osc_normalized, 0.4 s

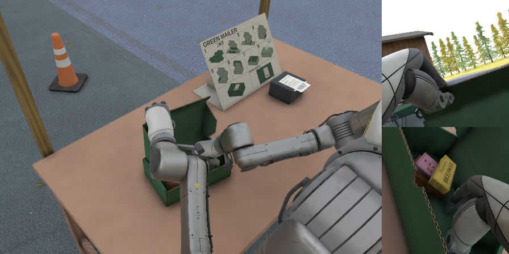R 572 -21 18, 7 -12 -99, 90 44 1, 36, tips 13 14 133, 16 85 135, 7 47 79, -11 44 71. L 646 74 278, 59 -56 -58, -62 14 -77, 0, tips 18 -45 133, 19 -58 137, 7 -49 68, -11 -46 60. Base. Camera 24 559 938, 54 -51 -67, -69 -73 0

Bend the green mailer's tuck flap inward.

[0.000, 0.000, 0.000, 0.000, 0.000, 0.000, 0.28, 0.000, 0.000, 0.000, 0.000, 0.000, 0.000, 0.000, 0.000, 0.000, 0.000, 0.000, 0.000, -0.057, 0.014, -0.106, -0.093, -0.438, -0.004, 1.00, -0.005, 0.000, 0.003, 0.001, 0.008, -0.002, 0.000, 0.000, 0.000, 0.000, 0.000, 0.000, 0.000, 0.000, 0.000]
